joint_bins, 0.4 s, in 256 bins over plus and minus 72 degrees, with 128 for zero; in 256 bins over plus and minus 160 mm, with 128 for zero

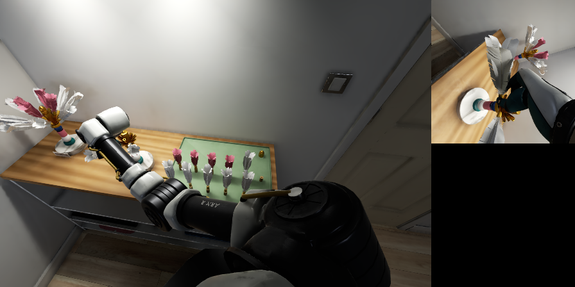R joints 47 -11 62 -4 -68 -38, 687 -135 1018, 21 -29 -93, 81 59 0, 0, tips 15 36 124, 16 56 125, 6 46 63, -10 43 56, -22 42 51. Torso joints 447. Base. Head -46 46. Camera 50 -60 1551, 48 -50 -72, -72 -70 0

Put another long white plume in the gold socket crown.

128 129 126 129 130 128 1 128 127 128 128 128 128 128 128 128 128 128 128 128 128 128 128 128 128 128 128 128
